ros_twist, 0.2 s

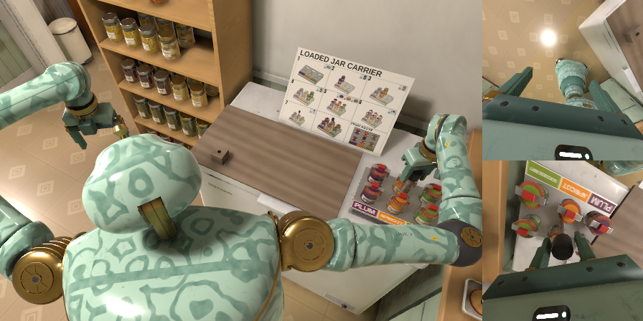R 298 -654 164, 0 1 -100, -1 100 1, 46. L 420 218 328, 0 0 -100, 0 -100 0, 110. Base. Camera -171 -121 968, 60 -3 -80, -10 -99 -4

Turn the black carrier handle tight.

right_twist: {linear: {x: 0.001, y: -0.001, z: -0.003}, angular: {x: 0.01, y: 0.00, z: 1.95}}
right_gripper: {position: 0.046}
left_twist: {linear: {x: 0.000, y: 0.000, z: 0.000}, angular: {x: 0.00, y: 0.00, z: 0.00}}
left_gripper: {position: 0.110}
cmd_vel: {linear: {x: 0.000, y: 0.000}, angular: {z: 0.00}}
